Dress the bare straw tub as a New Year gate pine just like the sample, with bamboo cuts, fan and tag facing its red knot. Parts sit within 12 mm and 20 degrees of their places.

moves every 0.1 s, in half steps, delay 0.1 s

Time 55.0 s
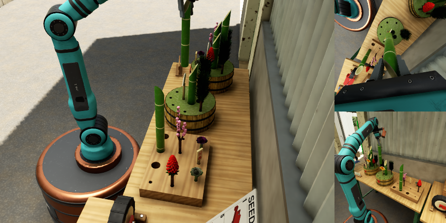C539 R525617552510598485584500555035

R547580502500554500500
R531608485500558500500
R516624475500558500500
R504628473500554500500
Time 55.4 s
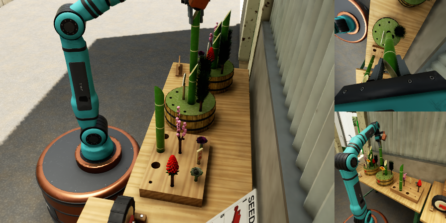C539 R533630552505598483596500526035

R497618479500544500500
R494594485500532500500
R493566492500520500500
R495536496
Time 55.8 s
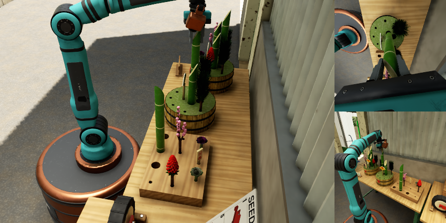C539 R533651549500598483600500501035

R497514499500504500500
hold
hold
hold
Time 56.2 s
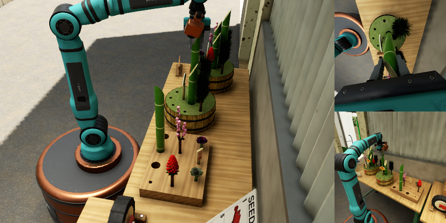C539 R533653549500598483600500499035

R497512499
R497524499
R496536497
R496538497
R496538497
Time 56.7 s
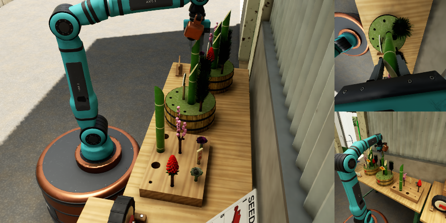C539 R532657548500598483600500499035

R496536500
R497538499
R498542501
R497546499
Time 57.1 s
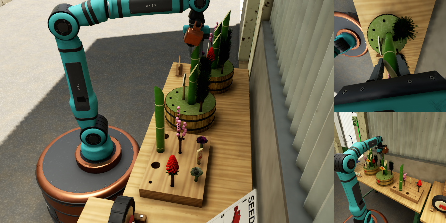C539 R532663548500598483600500499035

R498544501
R497536499
R497526499
R497514499
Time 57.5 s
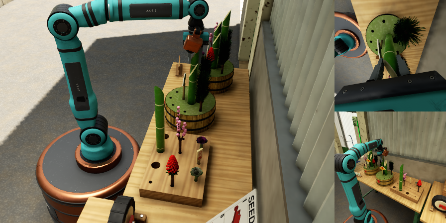C539 R532671548500598483600500499035

hold
hold
hold
R498498501500500500517
hold
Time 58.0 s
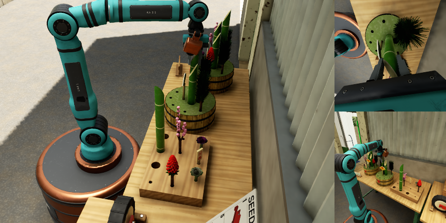C539 R532672548499598483600500499035

hold
R497498499
hold
hold
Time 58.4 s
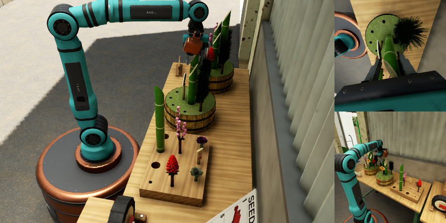C539 R532672548499598482600500499052

hold
R498484501
R498468501
R498450501
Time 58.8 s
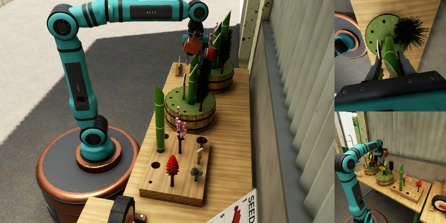C539 R532671548499598483600500499052

R497440495
R499442473500502500500
R497448445499504498500
R495454412497508499500
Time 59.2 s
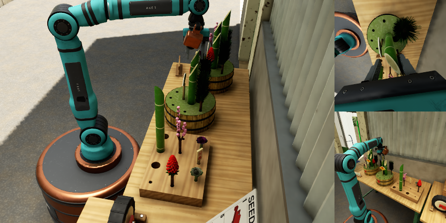C539 R532663547499598483600500499052

R492454388493510499500
R482450375491514500500
R474450373489516501500
R454452382489518501500
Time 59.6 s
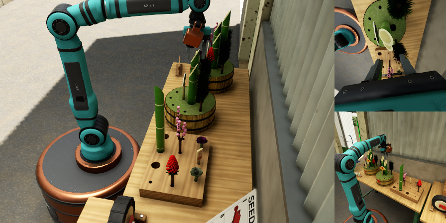C539 R531655529499598480600500493052

R434454392488520502500
R414462401485522501500
R402470403485522501500
R400480400486522503500
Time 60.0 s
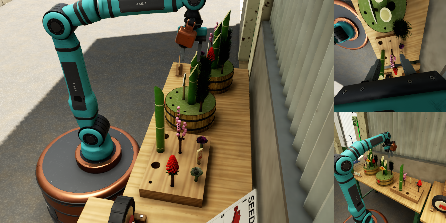C539 R521649512495596474598500482052

R403488393486520503500
R411494387487520505500
R418496383489518504500
R428496389490516503500
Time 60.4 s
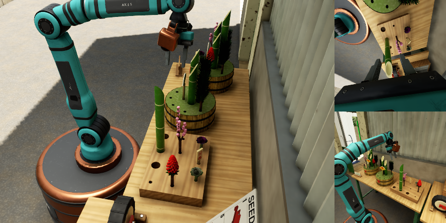C539 R506647495490594468596500471052

R440500398492512502500
R456502419494508501500
R468502442
R483502468
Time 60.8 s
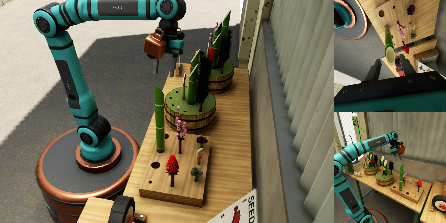C539 R496647478487593466593500464052

R492500486
R495498496498500501500
R497498499
hold
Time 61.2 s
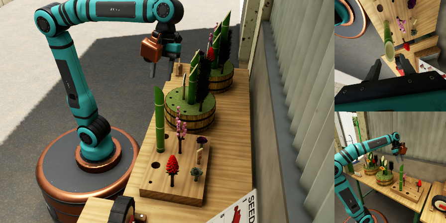C539 R496647476487593465593500464052

hold
hold
R497510499
R496524497500498500500
R494546494500496500500
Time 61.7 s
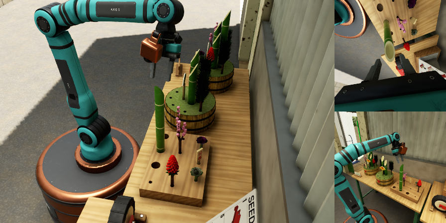C539 R496649476487593465593500464052

R493564492500494500500
R493574488
R493578488500496500495
R493570488
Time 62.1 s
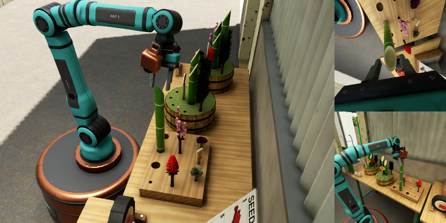C539 R495660474488593465594500467051

R494560489500500500493
R496542493
R495530496
R496516497
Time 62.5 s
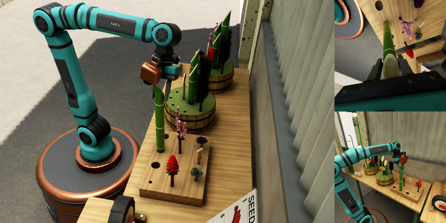C539 R494668472487593465594500467044

hold
hold
R498498501500500500493
hold
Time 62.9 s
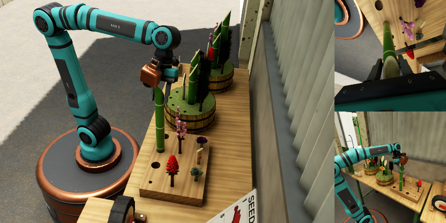C539 R494669472487593465594500467036

R498498501500500500493
hold
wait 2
R498486501500500500493
R498474501
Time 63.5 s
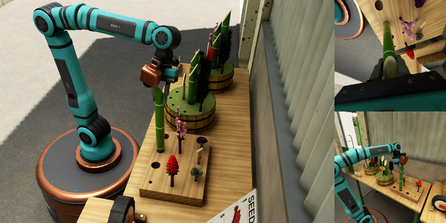C539 R494669472487593465594500467035

R498458501
R498448501
R498436501
R499426503500498500500
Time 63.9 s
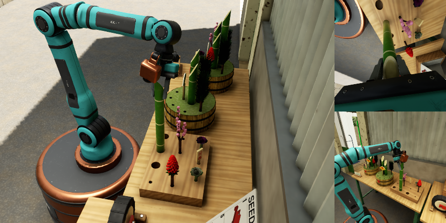C539 R494662472487593465594500467035

R503416505500490500500
R509408513500482500500
R525406525499472498500
R543410538499464498500
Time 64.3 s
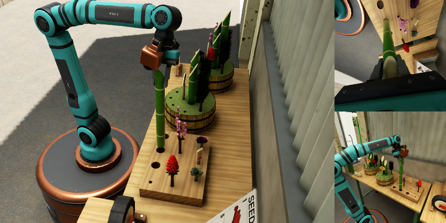C539 R496648474490593464597501474035

R569422551499454498500
R591434562500444500500
R607448567500438500500
R614460568500434500500
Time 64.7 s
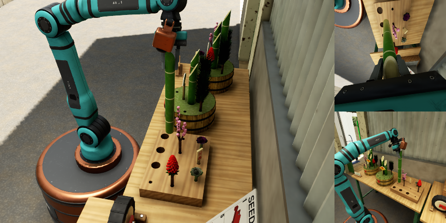C539 R509637482500593462600501503035

R615468565501432497500
R614474563501430497500
R613478561501430497500
R610480561499428498500
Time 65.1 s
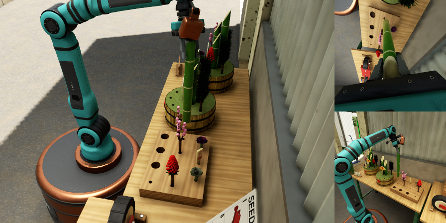C539 R528633493515593466592500540035

R610484563500430500500
R606484565500430500500
R605486571502430499500
R601488577501430497500
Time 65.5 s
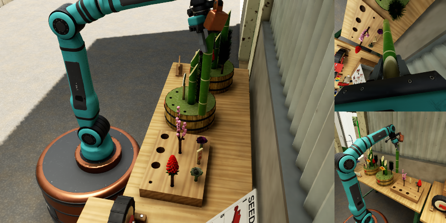C539 R547630505527593475566501575035

R588490586501432497500
R572494595499436498500
R541500601500444500500
R512504601502448499500
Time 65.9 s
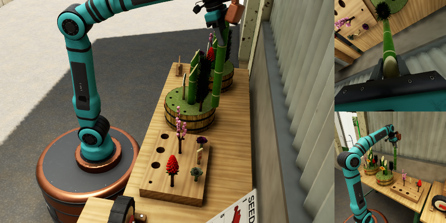C539 R558629517534593484540501592035

R474510603502450499500
R444514601502450499500
R424518594500456500500
R418520579502462499500
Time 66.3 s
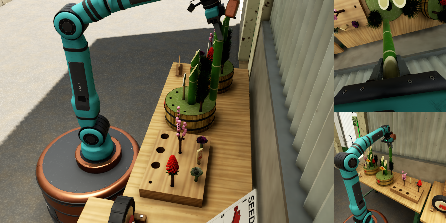C539 R553632534537593495513500599035

R430520556500474500500
R448516538
R469510519500494500500
hold
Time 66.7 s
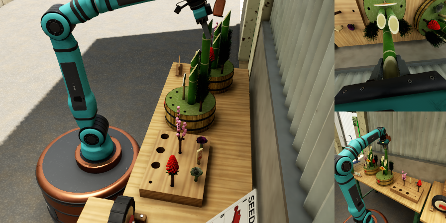C539 R543635542538593499502500600035

hold
hold
hold
R496510500
R495522498
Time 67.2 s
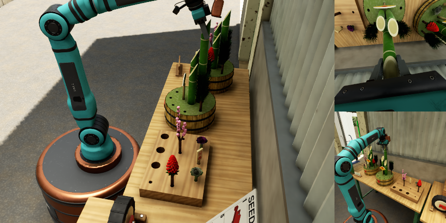C539 R543636542538593499501500600035

R493534499
R493538499
R494536501
R496534500
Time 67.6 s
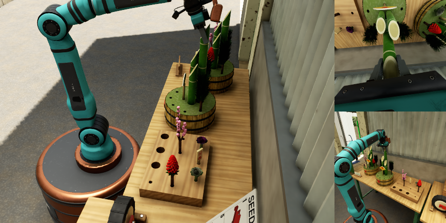C539 R542642542538593499501500600035

R497538499
R497542499
R497546499
R497546499
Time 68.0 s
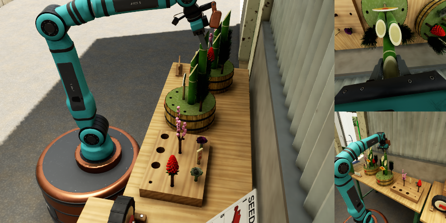C539 R542649542538593499501500600035

R498538501
R498526501
R498514501
hold
